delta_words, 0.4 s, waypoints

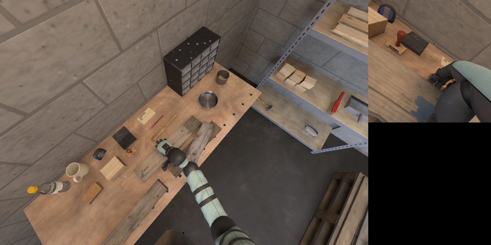R -128 866 142, -5 100 -2, -72 -2 69, 95, tips 15 -11 123, 25 100 125, 5 100 125, -16 100 122, -38 94 107. Base. Camera 953, 0 93 36, 100 0 0

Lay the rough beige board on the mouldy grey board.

R up 1 close 15t500529504i499483502m500492500r500496501l500500500 B500487500
